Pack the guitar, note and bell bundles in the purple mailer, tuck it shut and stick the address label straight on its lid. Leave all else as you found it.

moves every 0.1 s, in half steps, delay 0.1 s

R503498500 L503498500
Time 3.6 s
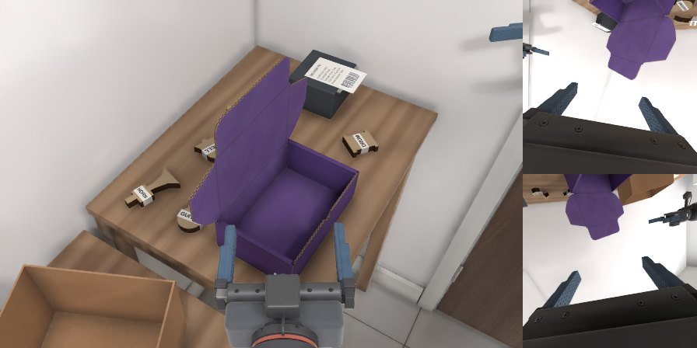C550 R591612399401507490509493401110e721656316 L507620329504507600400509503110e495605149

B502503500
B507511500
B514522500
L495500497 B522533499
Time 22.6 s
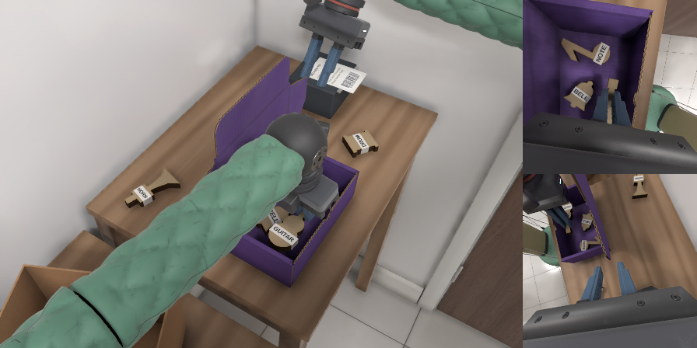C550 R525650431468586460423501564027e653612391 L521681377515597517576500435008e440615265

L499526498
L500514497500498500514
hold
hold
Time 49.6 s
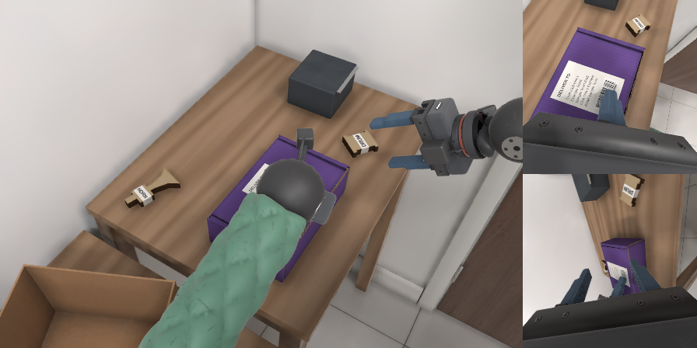C550 R551650392431558544549582469070e689645296 L518672380515580558591512460000e450636238

L483422472500500500540
L467424445500500500540
R499496496 L454436422
L449452413
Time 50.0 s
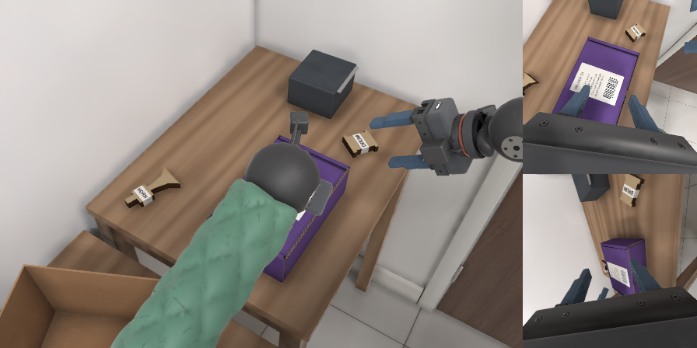C550 R551650392431558544549582469070e689645296 L514657373515580558591512460069e443632236

L455470426
L467480445
L485490471
hold
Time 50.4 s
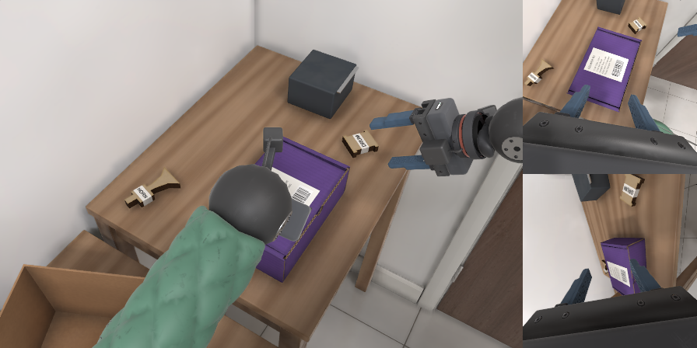C550 R551650392431558544549582469070e689645296 L505652359515580558591512460069e435627222

hold
hold
hold
hold
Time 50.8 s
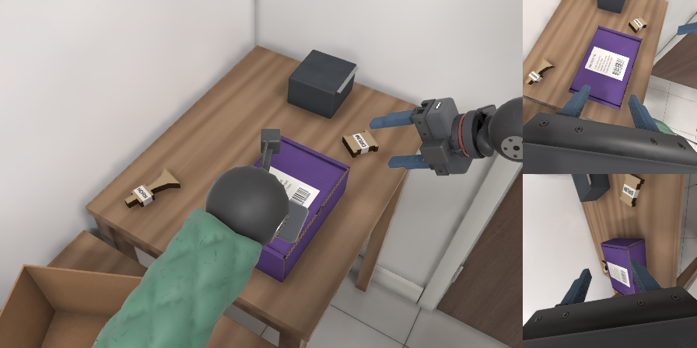C550 R551650392431558544549582469070e689645297 L505652359515580558591512460069e434626220

R498496494 L501498494
L501498494
hold
hold
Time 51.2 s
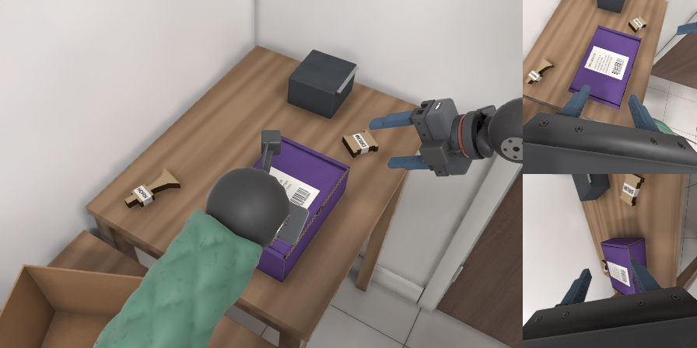C550 R550650392431558544549582469070e689645296 L505652359515580558591512460069e434626220

hold
hold
hold
hold
